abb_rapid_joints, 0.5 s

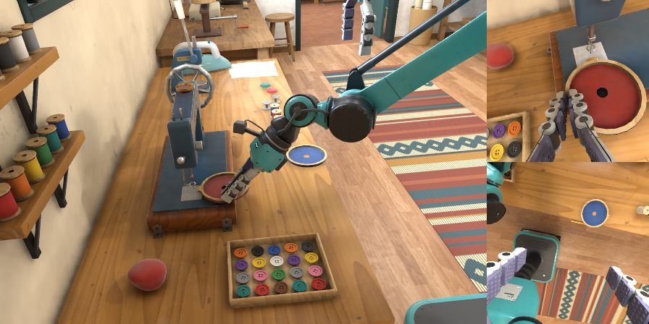R joints 11 6 103 0 90 -11, 488 -258 347, 0 0 -100, 0 -100 0, 116. L joints -26 63 130 -21 53 32, 807 -104 79, 66 0 -75, 0 -100 0, 4. Torso joints 160. Camera 784 621 611, -2 -85 -53, -100 6 -7
T_ROB_R: MoveAbsJ [10.6,6.2,103.0,0.1,89.7,-10.6], vmax, fine, tool0;
T_ROB_R: g_MoveTo 116.0;
T_ROB_L: MoveAbsJ [-25.5,63.2,130.1,-21.3,53.3,32.5], vmax, fine, tool0;
T_ROB_L: g_MoveTo 4.2;
Set_torso [159.7];

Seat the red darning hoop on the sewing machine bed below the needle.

T_ROB_R: MoveAbsJ [10.6,6.3,103.0,0.1,89.7,-10.6], vmax, fine, tool0;
T_ROB_L: MoveAbsJ [-25.5,64.6,131.0,-21.3,53.3,32.4], vmax, fine, tool0;
T_ROB_L: g_MoveTo 0.0;
